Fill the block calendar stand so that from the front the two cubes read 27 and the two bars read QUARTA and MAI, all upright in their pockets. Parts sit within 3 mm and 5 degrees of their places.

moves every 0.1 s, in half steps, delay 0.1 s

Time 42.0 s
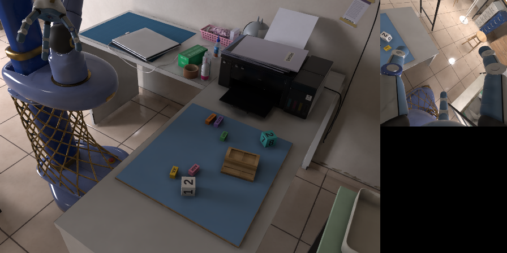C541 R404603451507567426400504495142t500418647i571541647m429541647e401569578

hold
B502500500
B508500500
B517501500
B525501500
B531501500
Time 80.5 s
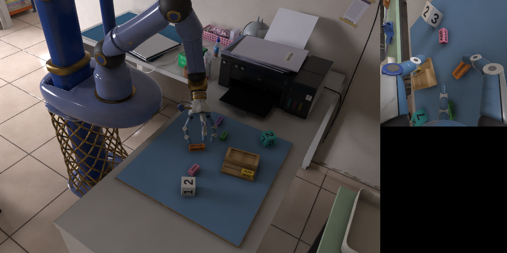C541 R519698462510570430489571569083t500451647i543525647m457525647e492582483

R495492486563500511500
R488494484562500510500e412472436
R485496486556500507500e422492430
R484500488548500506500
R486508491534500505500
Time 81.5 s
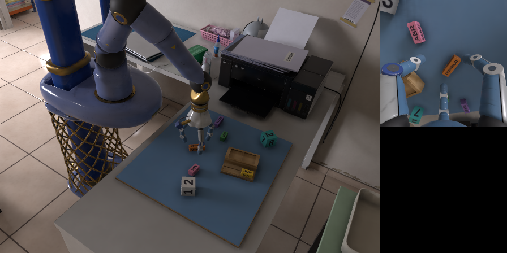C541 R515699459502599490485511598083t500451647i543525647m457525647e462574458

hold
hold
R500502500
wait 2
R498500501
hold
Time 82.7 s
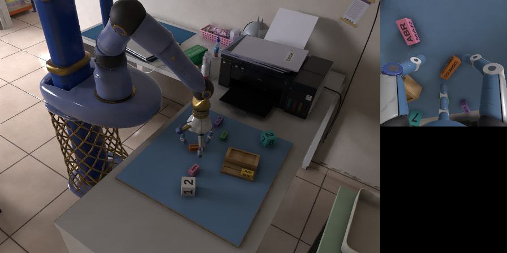C541 R515705459499600499485501599081t500452647i542524647m458524647e462580452

R500514500t500512500i490494500m510494500
R502508499t500502499i497498499m503498499
R500506500t500499499i497499499m503499499
R500506500
R499506498
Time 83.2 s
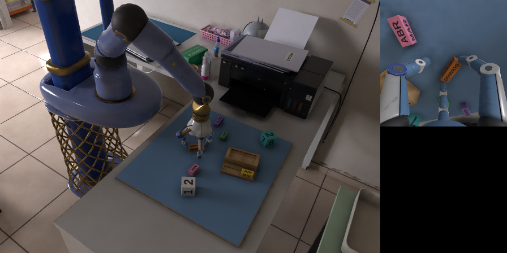C541 R515707460499600500485500599065t500461646i537520646m464520646e464583450

hold
hold
R500498500
R500496500
R500494500
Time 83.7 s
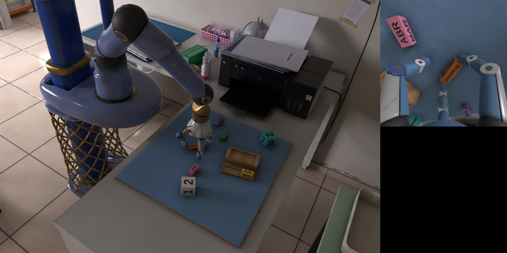C541 R515708459499600500485500599066t500461646i537520646m463520646e464583450

R500480500
R503464497500502500500
R515458484497508497500
R529460466496518495500
R548472445497530497500
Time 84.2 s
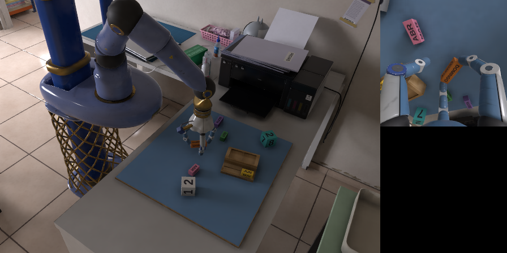C541 R518700457501600499490501600066t500461646i537520646m463520646e461579451

R563484429499538498500
R569488424501540504500
R566490426505540512500e544560475
R558502439505534514500e551568476
R544516453505526514500e552564486
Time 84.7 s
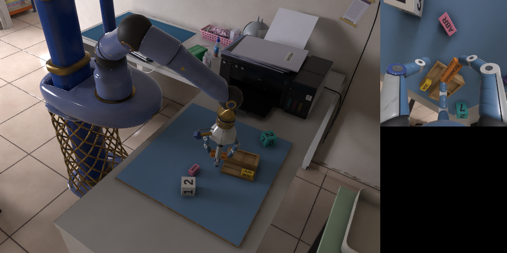C541 R534696437495600501526500597066t500461646i537520646m463520646e467588447

R523528475502514509500
R508536491
R500522500
R498508501499500498500
hold
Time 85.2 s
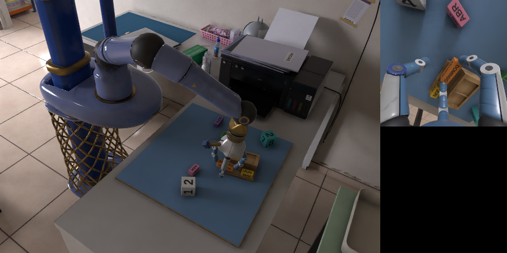C541 R539702433489599504534500594066t500461646i537520646m463520646e476599445

hold
hold
hold
R500498500
R502498499
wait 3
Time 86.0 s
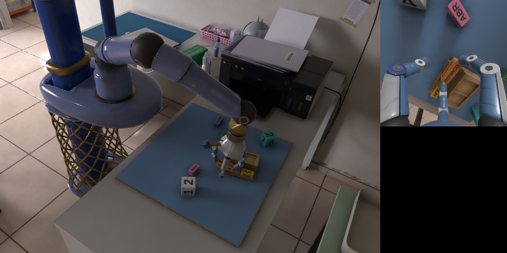C541 R539702433490599504534500594066t500461646i537520646m463520646e476599445

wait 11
R504504505
R507508508
R504508505
R501506502
R501504502
R501504502
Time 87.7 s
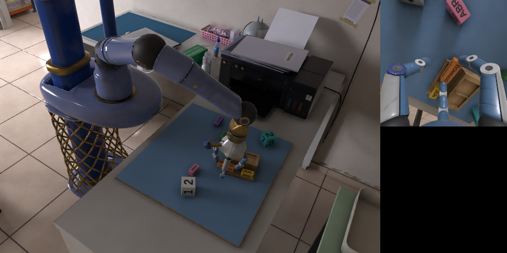C541 R540704434490599504534500594066t500461646i537520646m463520646e477600445

R500506500
R500506500
hold
hold
hold
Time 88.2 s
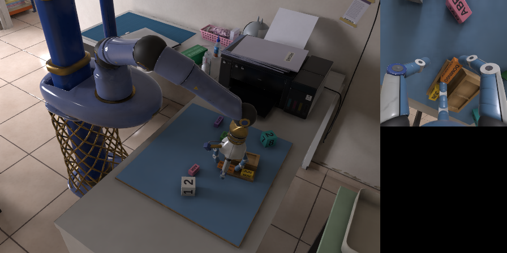C541 R540705434490599504534500594066t500461646i537520646m463520646e477601445

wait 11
Rt500499500i497500500m502500500
Rt500495500i501502500m499502500
Rt500491500i504504500m496504500
Ri505504500m495504500
hold
hold
hold
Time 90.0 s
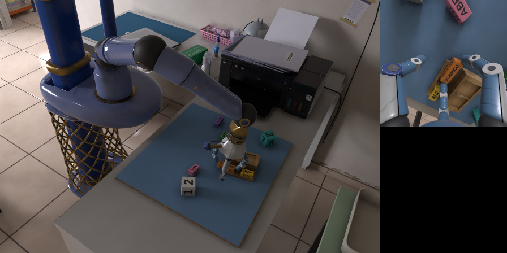C541 R540705434490599504534500594080t500452646i542524646m458524646e477601445

Ri499500500
R496496495495500488500i499500500
R492488494489500470500
R490484495487500461500
R493486498487500461500
R502492499491500471500m501500500
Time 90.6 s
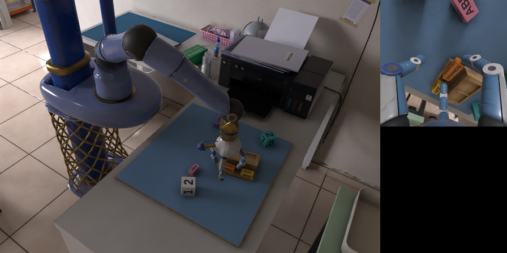C541 R539703433508600497535500594080t500452646i541524646m458524646e469592445

R510496496494500484500
R516500494
R516502494500500497500
R514502495
R512502495
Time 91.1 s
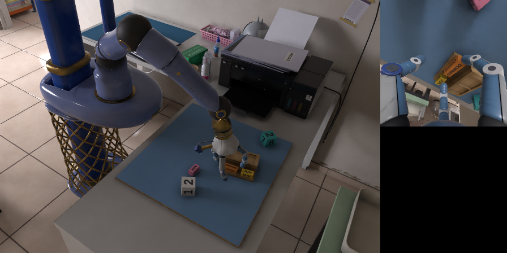C541 R542702431523597492535500594080t500452646i541524646m459524646e467588446

R509502498
R506502498
R500502500
R494500502
R493498504
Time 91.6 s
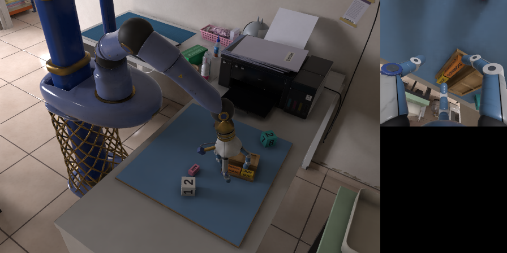C541 R544703431523597492535500594080t500452646i541524646m459524646e468590446

R496498501
hold
hold
R500480500500502500500t500501500i499499500m501499500
R497464500503508497500t500505500i496497500m504497500
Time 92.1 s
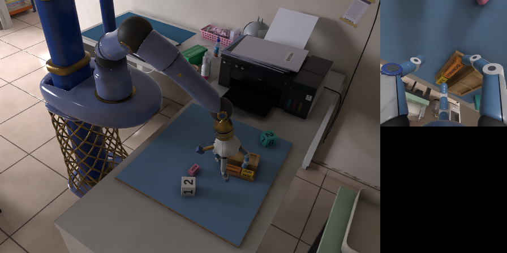C541 R543702431523597492535500594080t500452646i541524646m459524646e467589446

R489466496508528491500
R483478493514548482500t500501500i499499500m501499500
R479484492520562477500t500503500i495497500m505497500
R475486490526568475500t500501500i498499500m502499500
R475486490530570474500t500503500i496498500m504498500
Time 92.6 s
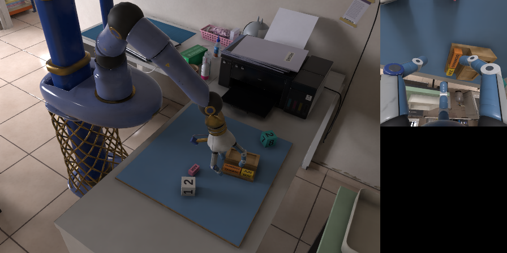C541 R540695429534594492568482571069t500457646i537521646m463521646e461582449

R474488488534570475500t500500501i501501500m500501500
R474490491537568476500i501501500
R474490491537566476500m499501500
R475492490540566476500m499500500
R475492490543564476500
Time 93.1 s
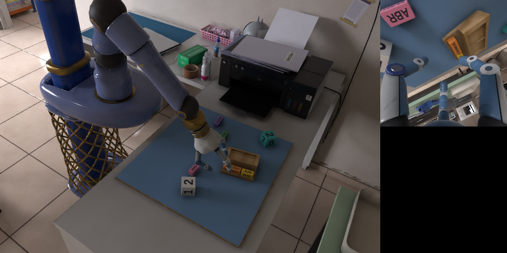C541 R533692427551586493586449504069t500458647i536521646m464521646e450577449

R475490490546562476500
R475490490547560475500
R475492490550558475500
R475490490553556475500
R475490490555554475500
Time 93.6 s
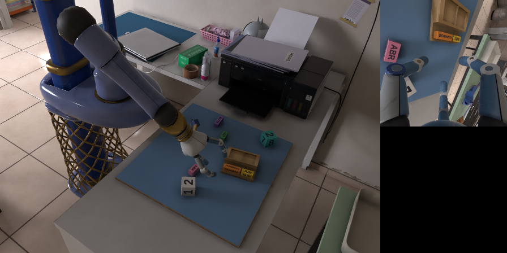C541 R526689424566575494554447434069t500457647i537521646m464521646e431583441

R475490490555552475500
R475490490557550477500
R476492491561548476500
R476492491564544476500
R475490490562542477500
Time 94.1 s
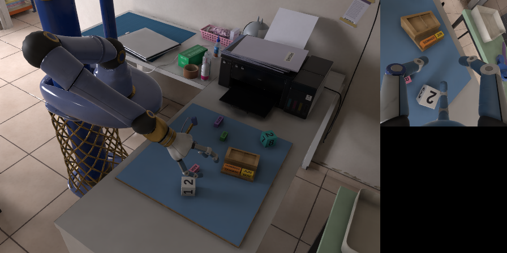C541 R520686421579561496503490400069t500457647i537521646m464521646e408597436

R477490489564540479500
R477492489568538478500
R477490489568536478500
R475490490569534479500
R475492490572530479500
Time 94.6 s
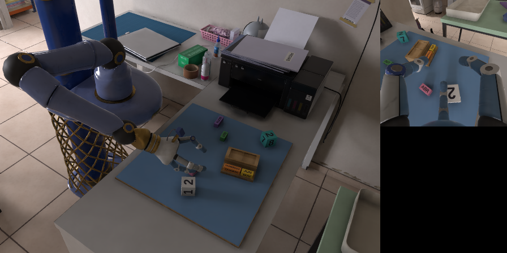C541 R513682418590544498471554421069t500457647i537521646m464521646e389614437

R475492490572528479500
R476496491572526479500
R478502490571522481500e475538511
R481516490561516484500e484538506
R486534493546510489500
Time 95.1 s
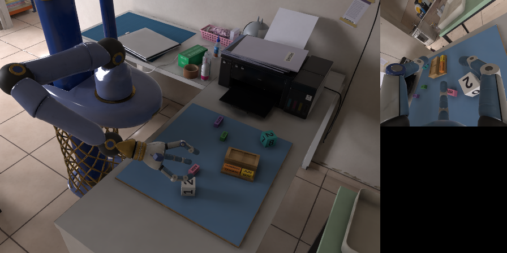C541 R507681415596527499473595483069t500458647i537521646m464521646e380625441

R492544497526506493500
R497544500
R501528502
hold
hold
